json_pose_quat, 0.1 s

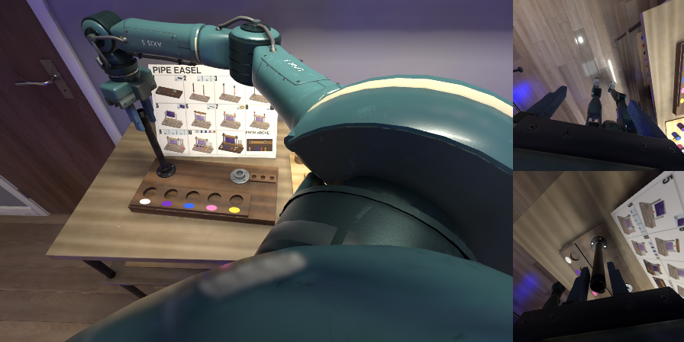R 591 -312 224, -1 1 -100, 18 -98 -1, 32. L 376 180 337, 0 0 -100, 0 -100 0, 110. Base. Head -56 48. Camera 73 -65 583, 37 -55 -74, -83 -56 0
{"right": {"position": [0.591, -0.312, 0.224], "rotation": [0.004, -0.996, -0.088, 0.006], "gripper": 0.032}, "left": {"position": [0.376, 0.180, 0.337], "rotation": [0.000, 1.000, 0.001, 0.000], "gripper": 0.110}, "base": [0.000, 0.000, 0.000], "head": [-0.976, 0.840]}

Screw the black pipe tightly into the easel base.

{"right": {"gripper": 0.000}, "left": {"position": [0.376, 0.180, 0.336]}}
